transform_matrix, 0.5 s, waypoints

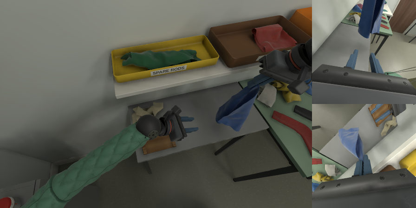R 649 -151 371, 27 21 -94, 36 88 30, 2. L 630 23 180, 6 -88 -46, -100 -5 -3, 35. Base. Camera 417 211 748, 52 -9 -85, -21 -98 -3
right matrix: -0.893 0.358 0.274 0.649 0.419 0.883 0.212 -0.151 -0.165 0.304 -0.938 0.371; gripper: 0.002
left matrix: -0.002 -0.998 0.060 0.630 -0.464 -0.052 -0.884 0.023 0.886 -0.029 -0.463 0.180; gripper: 0.035
base: 0.000 0.000 0.000

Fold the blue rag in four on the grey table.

right matrix: -0.948 0.201 0.249 0.649 0.259 0.937 0.233 -0.152 -0.186 0.285 -0.940 0.371; gripper: 0.000
left matrix: -0.003 -0.999 0.050 0.629 -0.435 -0.044 -0.899 0.016 0.901 -0.024 -0.434 0.185
